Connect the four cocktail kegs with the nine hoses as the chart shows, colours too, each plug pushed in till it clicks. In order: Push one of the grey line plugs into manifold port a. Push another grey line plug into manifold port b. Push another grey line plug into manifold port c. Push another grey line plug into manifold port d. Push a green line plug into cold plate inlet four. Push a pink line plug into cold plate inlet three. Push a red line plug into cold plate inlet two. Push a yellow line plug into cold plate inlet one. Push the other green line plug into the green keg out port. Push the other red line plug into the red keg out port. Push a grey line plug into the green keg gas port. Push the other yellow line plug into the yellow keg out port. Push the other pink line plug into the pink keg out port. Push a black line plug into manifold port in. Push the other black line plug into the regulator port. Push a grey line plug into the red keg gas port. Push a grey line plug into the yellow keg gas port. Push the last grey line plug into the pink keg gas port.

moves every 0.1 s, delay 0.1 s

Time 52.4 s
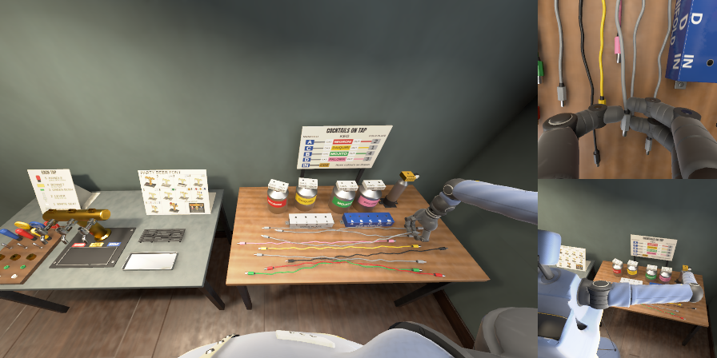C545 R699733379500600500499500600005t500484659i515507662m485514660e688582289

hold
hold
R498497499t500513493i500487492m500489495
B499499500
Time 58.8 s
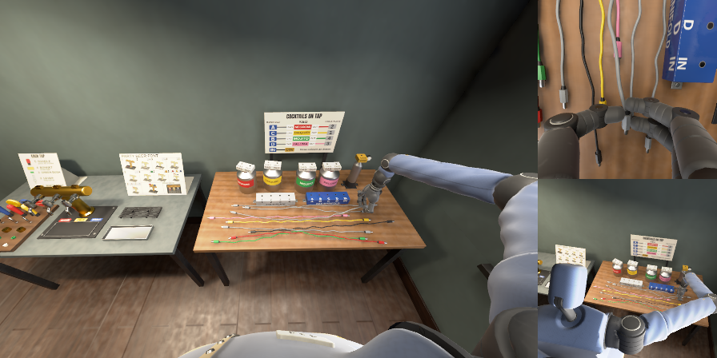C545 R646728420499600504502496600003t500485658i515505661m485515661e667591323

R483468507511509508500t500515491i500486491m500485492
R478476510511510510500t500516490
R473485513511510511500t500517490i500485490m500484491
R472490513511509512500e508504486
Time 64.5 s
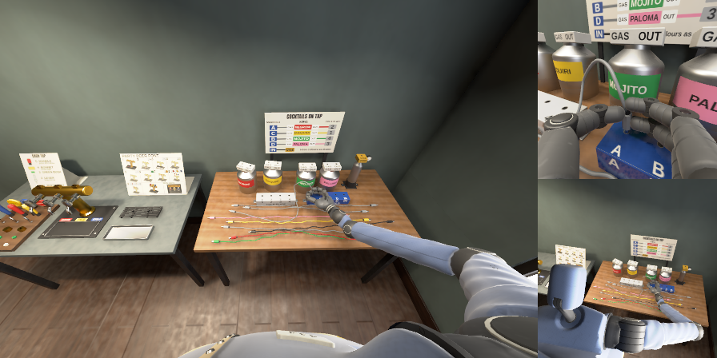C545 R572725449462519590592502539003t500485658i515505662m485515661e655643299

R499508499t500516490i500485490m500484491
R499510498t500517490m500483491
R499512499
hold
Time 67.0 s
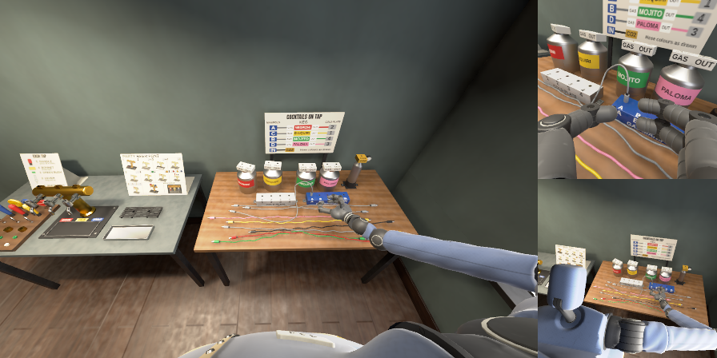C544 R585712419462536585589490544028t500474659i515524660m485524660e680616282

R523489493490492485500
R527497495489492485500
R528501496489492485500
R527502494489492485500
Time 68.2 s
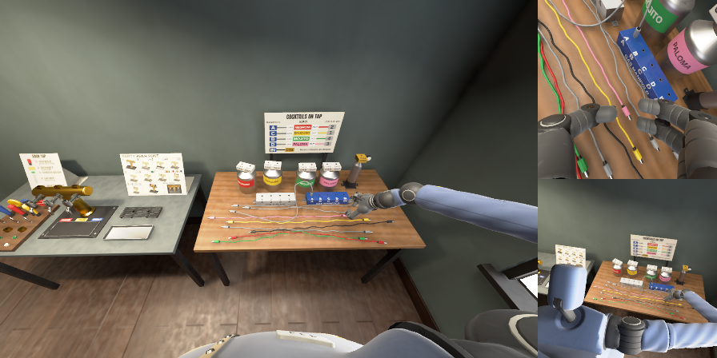C544 R617713406477586545551471581028t500474659i515524660m485524660e689588284

R525505482488489489500
R526505480488489489500
R527505479488489489500
R527507476487488490500
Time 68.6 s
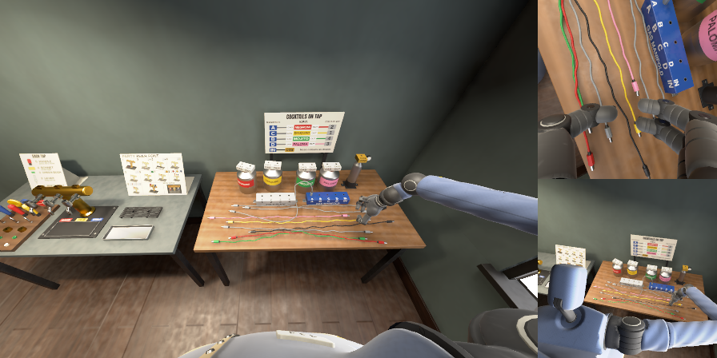C545 R629716397486595527532478592028t500474659i515524660m485524660e688586287

R526511474487488491500
R522520478487489492500
R516530483488489493500e487514523
R507531491492492495500e486516523
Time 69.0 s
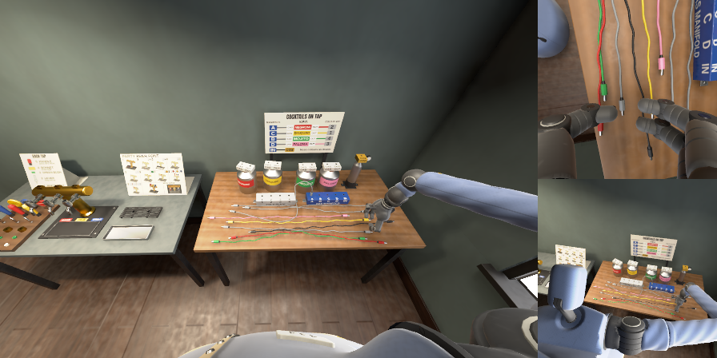C544 R641722387496600509513492599028t500474659i515524660m485524660e687588291

R502525498495496497500
R499513499
R499503499
R499498499
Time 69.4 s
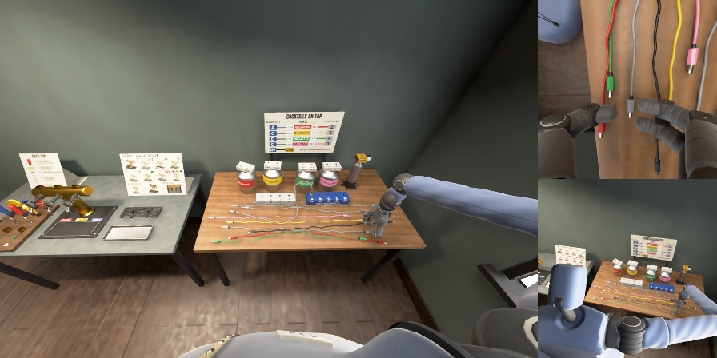C545 R643733384499600500505500600028t500474659i515524660m485524660e682593297

hold
hold
hold
hold
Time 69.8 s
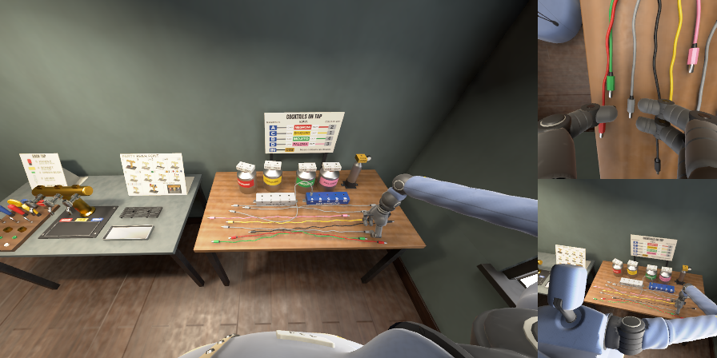C544 R643733385500600500505500600028t500474659i515524660m485524660e682593298

R498509502500499500500
R497519505
R497524505500499499500
R499523503500499499500
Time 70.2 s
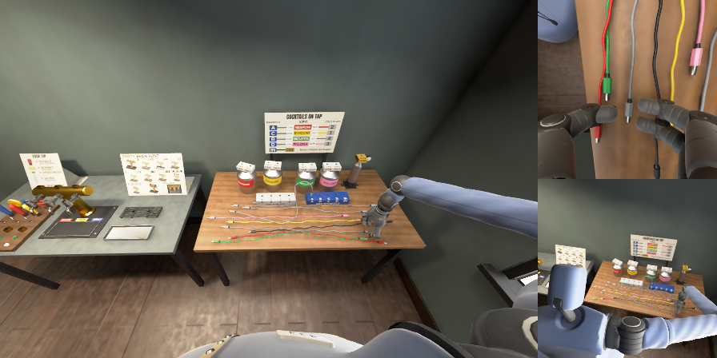C544 R643736386500600500504500600028t500474659i515524660m485524660e680596300

R499519501
R500512499501499500500
R499505498
hold
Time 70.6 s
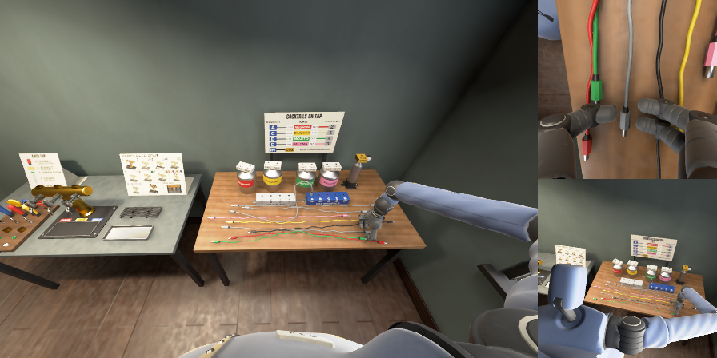C545 R642747387500600499503501600028t500474659i515524660m485524660e678600302

hold
hold
R499500499
hold
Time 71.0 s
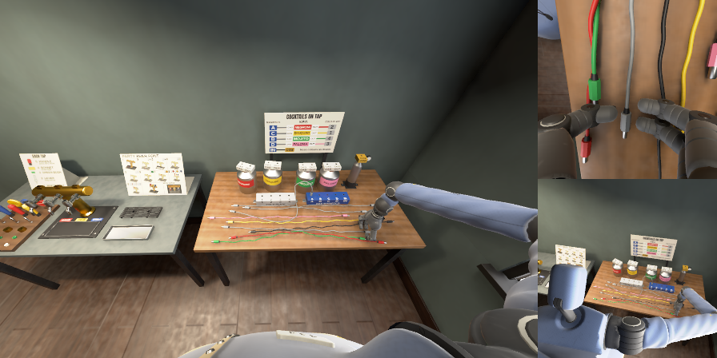C545 R642747387500600500502500600028t500474659i515524660m485524660e678601302

hold
Rt500501500
Rt500505500i500495500m500495500
hold
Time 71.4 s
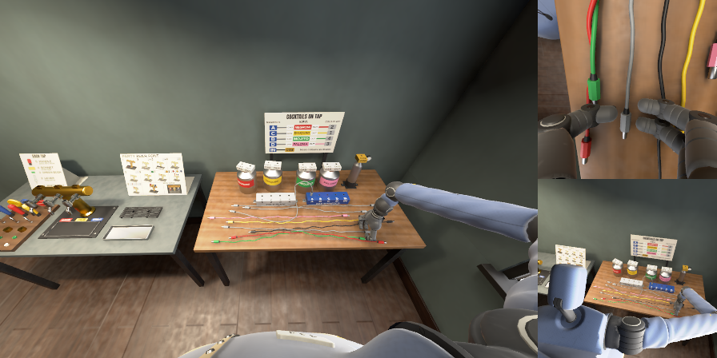C545 R642747387500600500502500600027t500474659i515524660m485524660e677601302

Rm500495500
Rt500503500i500495500m500495500
Rt500503500i500495500m500495500
Rm500495500
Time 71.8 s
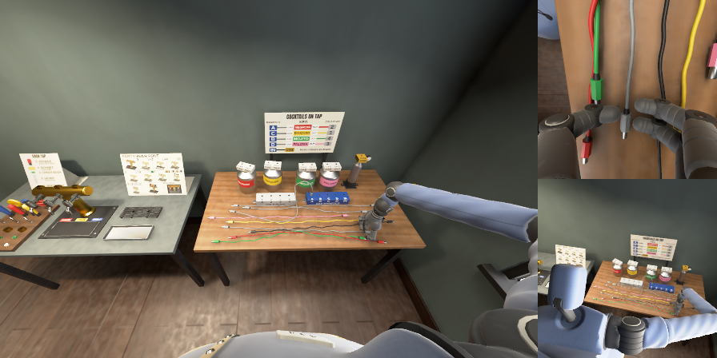C545 R642747387500600500502500600017t500479658i515519660m485519660e678601302

Rt500503500i500495500m500495500
Rt500499500i500495500m500501500
Ri500495500m500501500
Ri500495500
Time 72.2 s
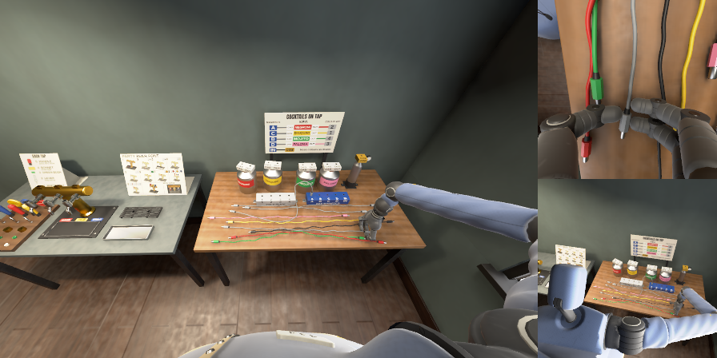C545 R642747387500600500502500600011t500481659i515513660m485515660e678601302

Ri500495500
Ri500495500
Ri500495500
Ri500495500
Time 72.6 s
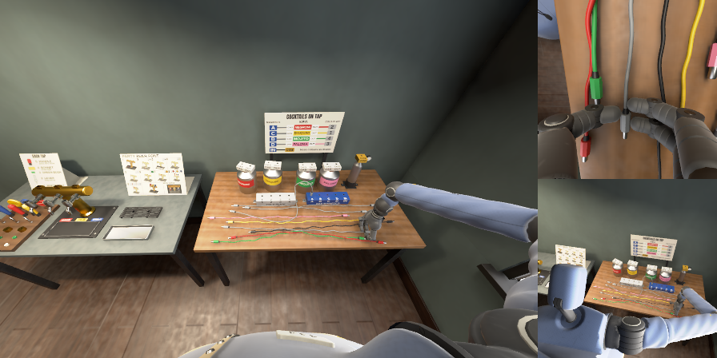C545 R642747387500600500502500600011t500479658i515509660m485516660e678601302

Rt500502500i500498500
Rt500508497i500496497m500495498
Rt500514493i500492494m500490495
R499499499t500518490i500487492m500486493
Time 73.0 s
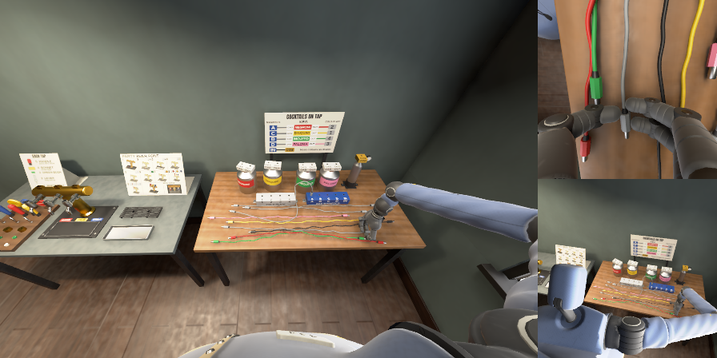C545 R642747387500600500502500600010t500479659i515506660m485516660e678601302

R499496499t500517491i500487492m500486493
R499490499t500515492i500488493
R499484499t500511494i500491495m500489495
R499478499
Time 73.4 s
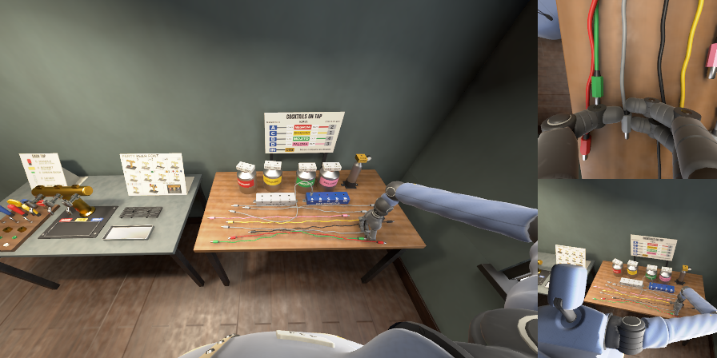C545 R642746387500600500502500600005t500483658i515506659m485516660e678600301

R499480499t500511494e503491500
R499489499
R499496500
hold
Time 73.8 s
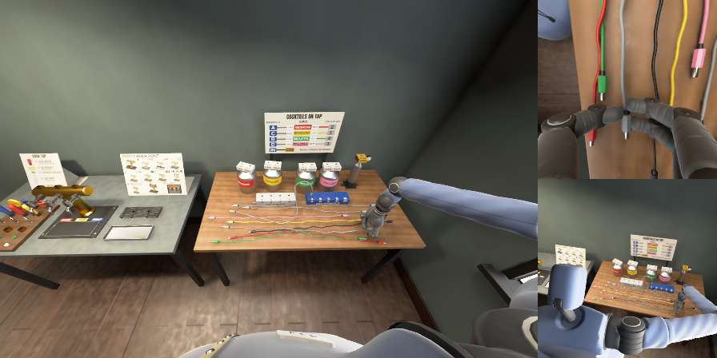C545 R642739387500600500503500600005t500483658i515506660m485516660e680596301

hold
hold
hold
hold
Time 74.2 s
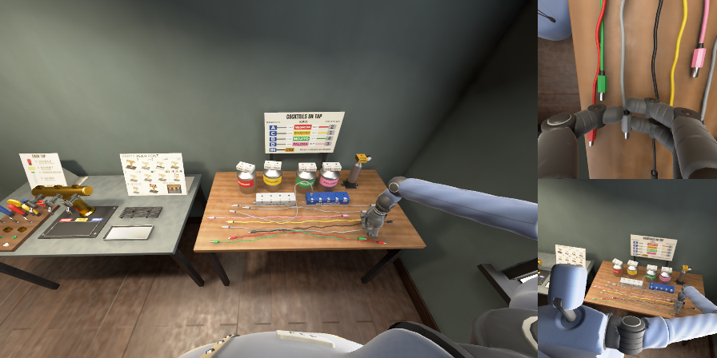C545 R642739387500600500502500600005t500483658i515506660m485516660e680596301

hold
hold
hold
R499484499503502501500
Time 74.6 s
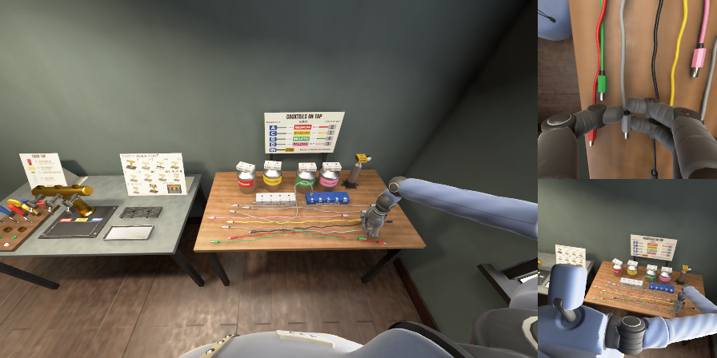C545 R642739387500600500502500600005t500483658i515506660m485516660e680596301

R498469501505505503500
R493463509508508506500t500513493i500489493m500487494
R486466519510510508500t500512494i500489494m500488495
R482474527511510509500t500514493i500488493m500487494
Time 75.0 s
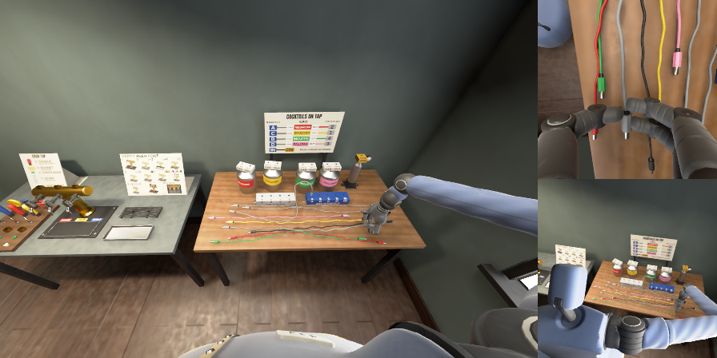C545 R641730389496600507510493599005t500483658i515506660m485516660e684591295

R480483530511510511500t500515492i500487492m500485493
R479488530511510512500t500516491i500486491m500484492
R480490528510509513500e502500495
R480490525510509513500t500516491
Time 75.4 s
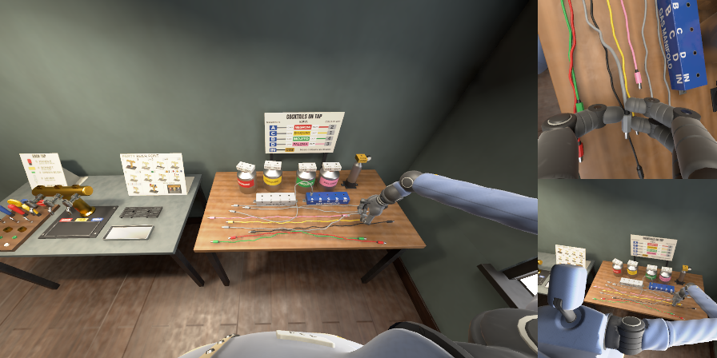C545 R632721402484596524527481594005t500484658i515506660m485515661e686590291

R480489524511509514500
R480491522511508514500
R480491521510507514500
R479491521510507515500
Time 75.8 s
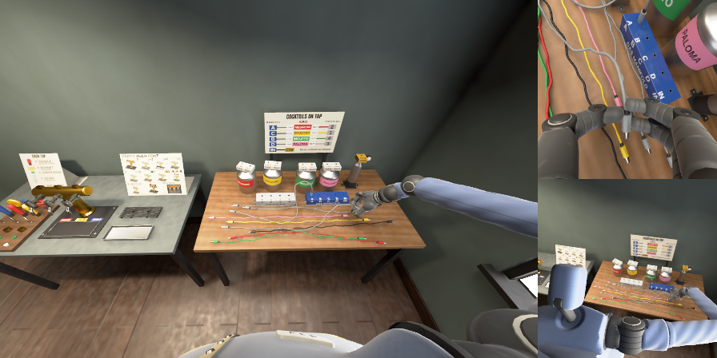C545 R625718412471588537541476588004t500484658i515505660m485515661e686591289

R479491520511508515500
R479492518511508515500
R479491518511507514500
R479492517511507514500
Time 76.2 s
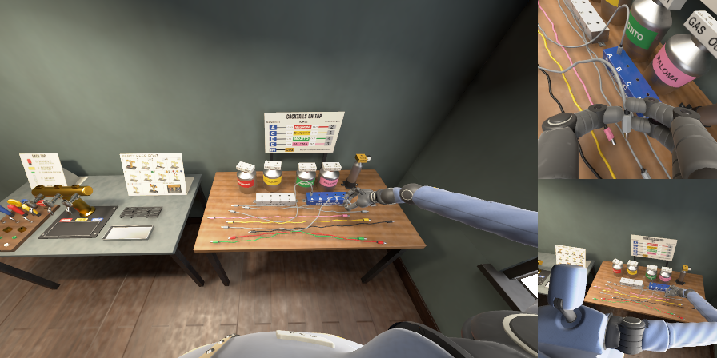C545 R614714423458573554558475578004t500484658i515505660m485515661e686596287

R479491517511507515500
R478492516511507515500
R478492516511507514500
R477492515511508514500
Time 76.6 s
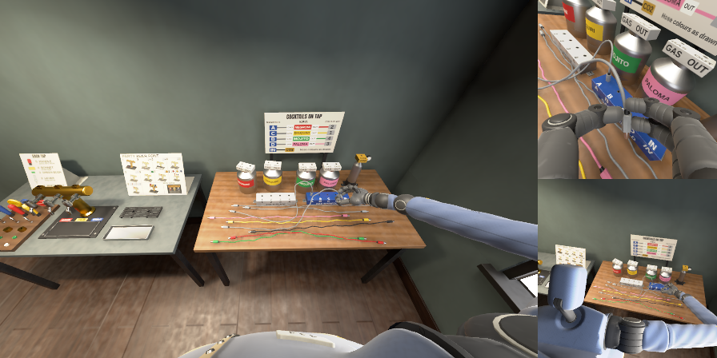C545 R605710431451554568570479568004t500484658i515505660m485515661e684604286

R476492514511508514500e486531502
R476493514512508514500e483534503
R475495514511508514500
R475504514511507514500
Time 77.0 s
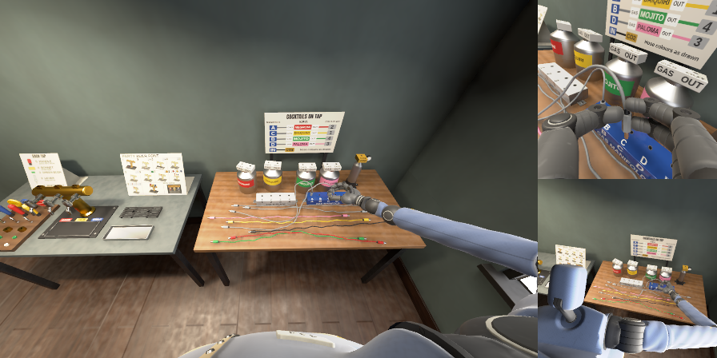C545 R596707438450533580581485557004t500484658i515505660m485515661e679616286

R478512516511507515500
R482521516510506515500
R486526515509506513500
R490526511506504507500
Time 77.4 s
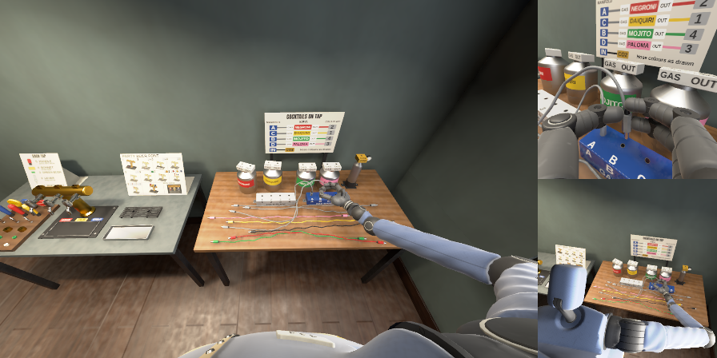C545 R587711446453511587588496548004t500484658i515505660m485515661e666636288

R493521509e473524510
R496512504t500515492i500488493m500485493e485511508
R498503500500501500500t500513493i500489493m500487493e494505504
R499499499t500512494i500490494m500488494
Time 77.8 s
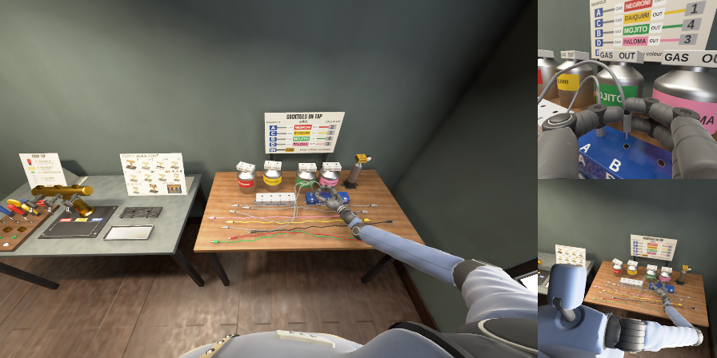C545 R584720450455503589589500545004t500484658i515505660m485515661e655647291

hold
hold
hold
hold
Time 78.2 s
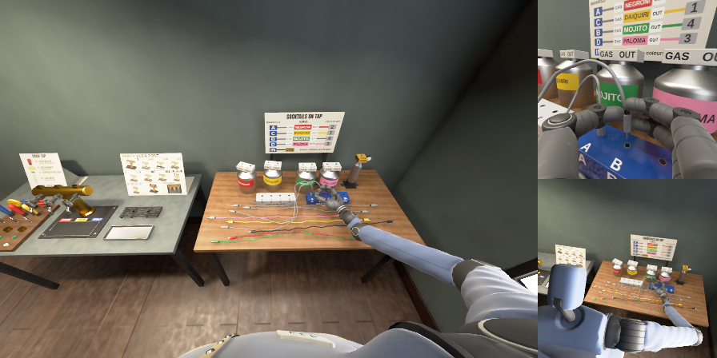C545 R584720450455504589590500545005t500483658i515505660m485515661e655647291

hold
R500502499
R501506499
R500506499
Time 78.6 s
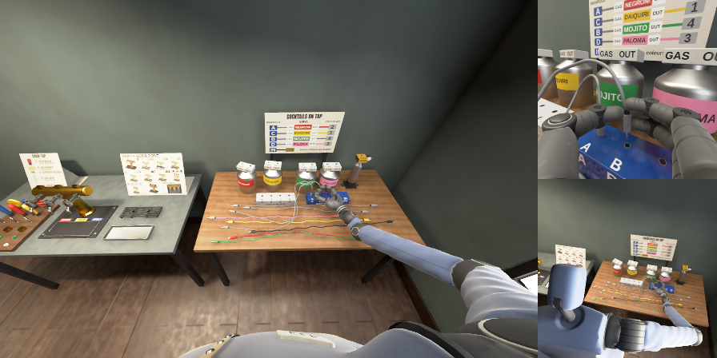C545 R584721450455504589590500545005t500483658i515505660m485515661e654648291

R500505500
R500505499
R500505499
R499505499
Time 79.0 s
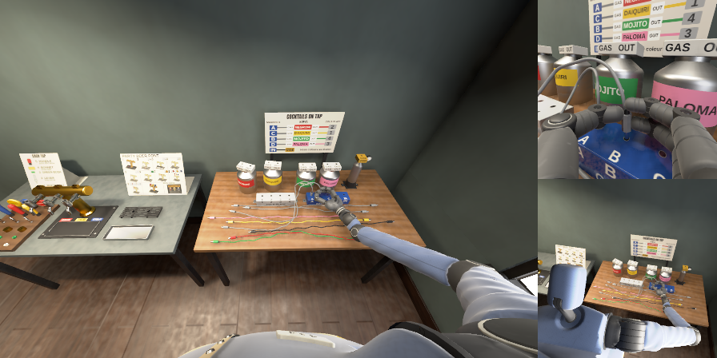C545 R585724450455504589589500545005t500483658i515505660m485515661e652650292

R499506499
R500508499500501500500t500514492i500488493m500487493
R500509499t500515491i500487492m500486492
R500510498t500517490i500486491m500485492
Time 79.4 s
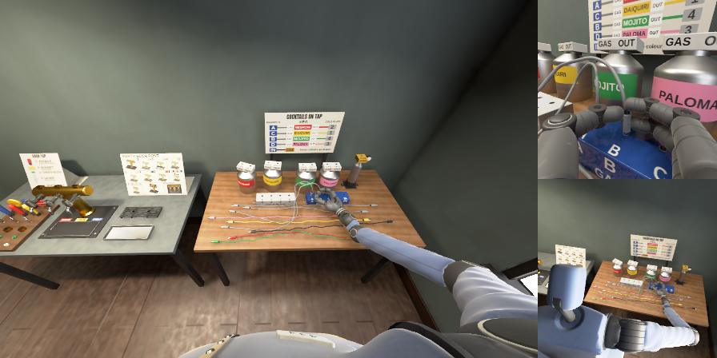C544 R585727451456503590590500544005t500483658i515506661m485515661e651652292

R499512498
R499511498m500485492
R499506498
R499503498
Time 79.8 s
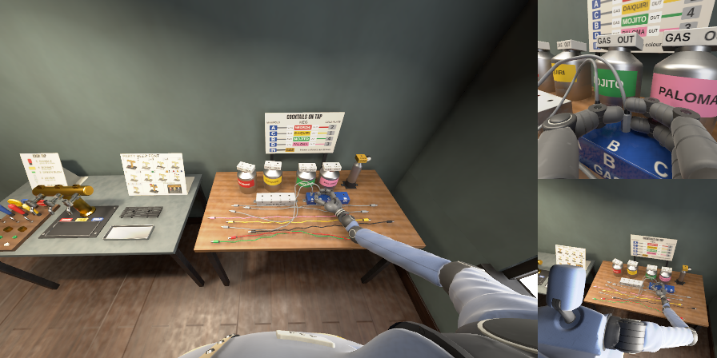C544 R586728451456503590590500544004t500484658i515506660m485515660e649653293

R498499498
R498498498
hold
hold
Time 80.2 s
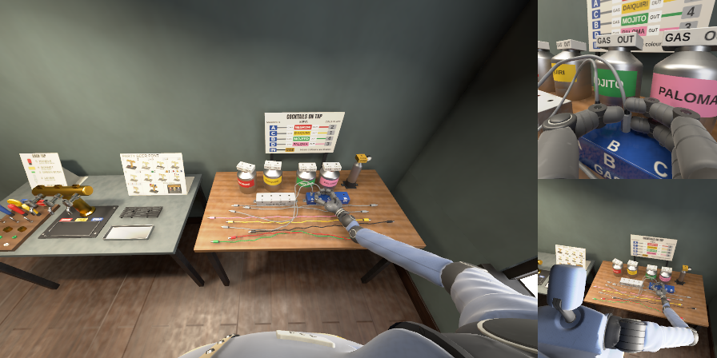C544 R585728451456504590590500544004t500484658i515505660m485515660e650652292

R499499498
Rt500511493i500493494m500490494
R499499498t500500499i500506498m500500498
R500498496t500492502i500511499m500508499
R504496488t500490502i500513499m500509499e507495497
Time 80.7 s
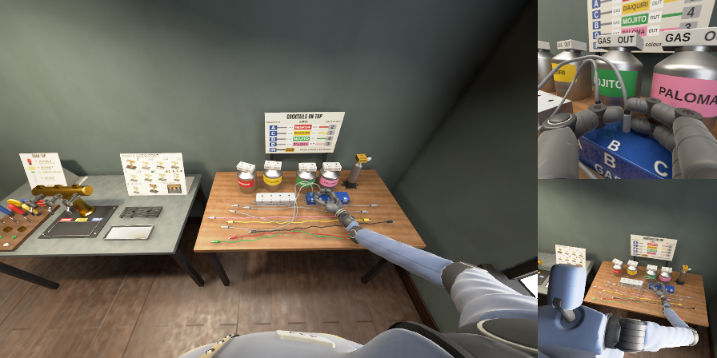C545 R585728450456503590590500544008t500483658i515510660m485516660e650652291

R509493479t500490502i500516500m500509500
R514490469t500496500i500510501m500505501
R516489462t500499499m500501501
R520488457500499500500t500501499e527482474
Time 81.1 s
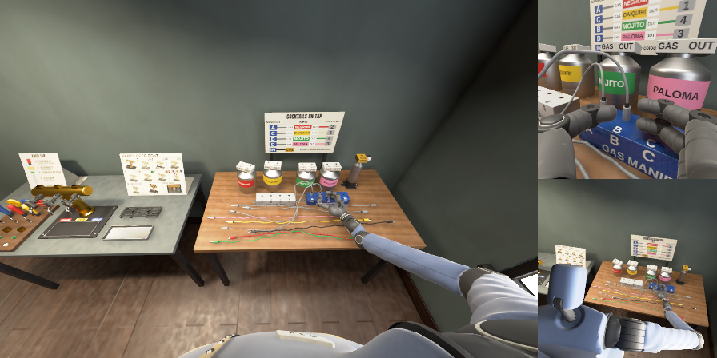C545 R590726439457504590590500544029t500473660i515525660m485525660e657649286

R520487457500498498500i500499500m500499500e529476476
R517485464498496493500e532465483
R512482473495493488500
R511477482493491486500
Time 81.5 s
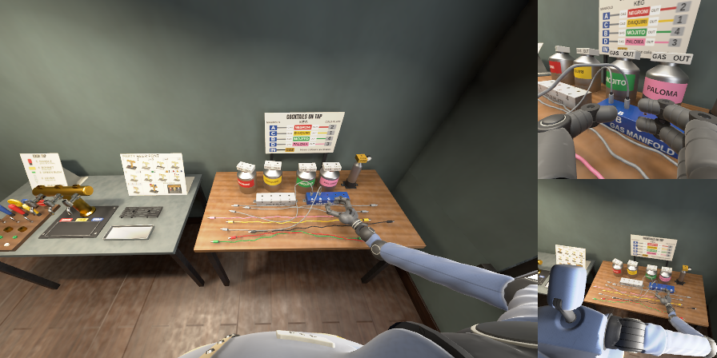C544 R598720423454510588588495547028t500474659i515524660m485524660e670637276

R510476488492491486500
R515480497492491485500
R519487503492490485500
R522493509491491485500
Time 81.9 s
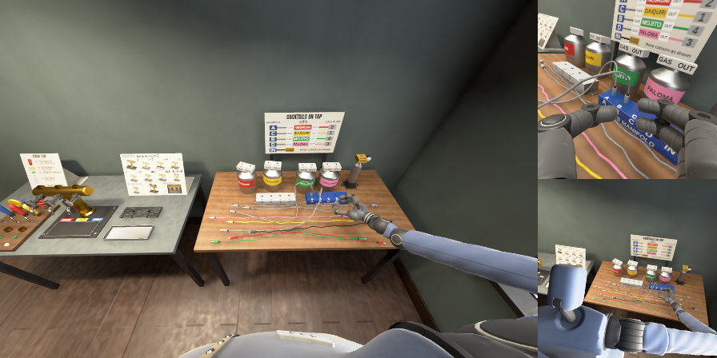C544 R604713420448530580579482558027t500474659i515524660m485524660e683615275

R523497511491491485500
R523499509491492485500
R522500507491493485500
R522499506490493485500
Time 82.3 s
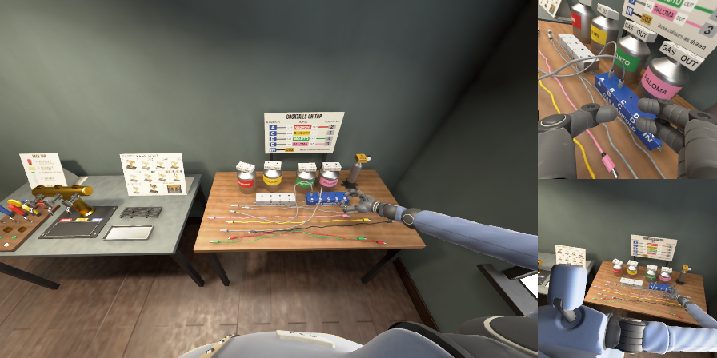C545 R614714423447550569567474570027t500474659i515524660m485524660e686603279

R522500505490493485500
R522501503491493484500e498487518
R521501502491494484500
R521500502491494484500
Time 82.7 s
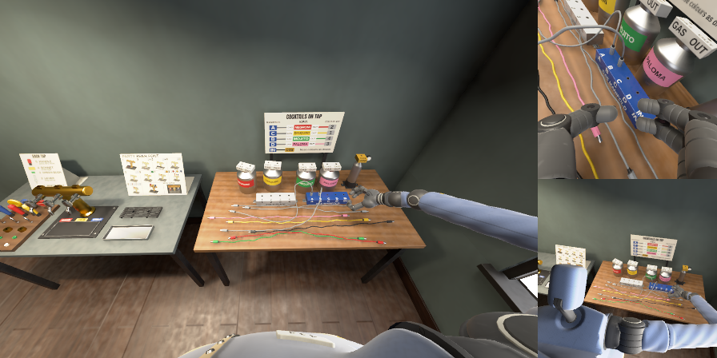C544 R623715425453567558554470579027t500474659i515524660m485524660e687597284

R520500501491494484500
R520500500491493484500
R519501499490493485500
R520501499490493485500
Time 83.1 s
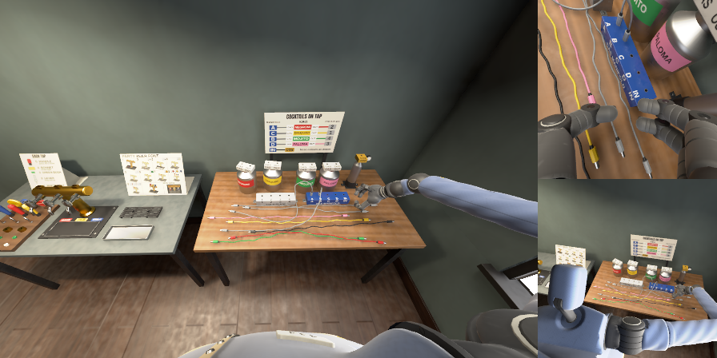C545 R633716425465582545539469587027t500474659i515524660m485524660e685593291

R519502498490493485500
R519502497490492486500
R519503496489491486500e484499531
R518507495488491487500e481501533
